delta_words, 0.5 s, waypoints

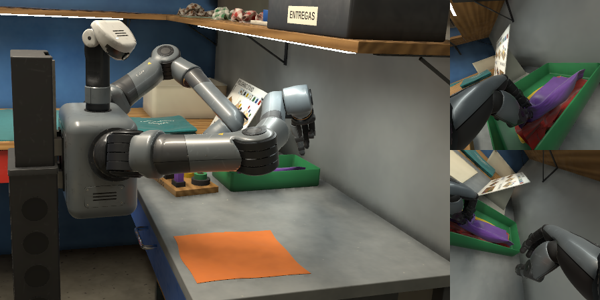R 248 391 1655, 22 96 20, 16 -23 96, 24, tips 17 26 124, 25 67 125, 6 67 125, -13 40 67. L 90 500 1761, 37 90 24, -5 28 -96, 0, tips 18 -36 124, 24 -50 125, 6 -45 123, -14 -43 56. Base. Camera 549, 1 24 97, 100 -5 0

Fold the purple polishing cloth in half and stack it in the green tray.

R left 2 up 13 near 79 cw 9 tipleft 4 open 1t500499500i500500500m500500500r500500500 L up 2 near 3 tipnear 1 ccw 14 tipleft 7 open 1t503467484i498519491m500514491r500500500 B500500500
